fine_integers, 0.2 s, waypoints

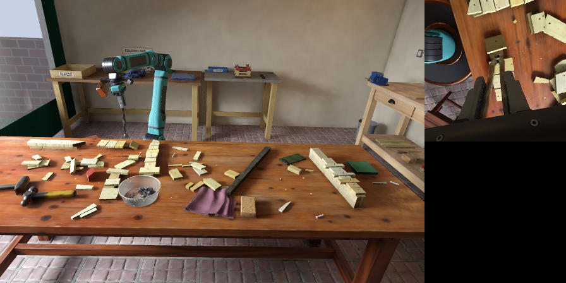R 400 -92 1046, -1 14 -99, 100 0 0, 27. Base. Camera 1882 379 1543, -90 3 -44, 2 100 4
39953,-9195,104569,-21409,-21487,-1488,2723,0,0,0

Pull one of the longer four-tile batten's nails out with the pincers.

43520,-611,104158,-21456,-21543,-1328,0,5,-53,-2
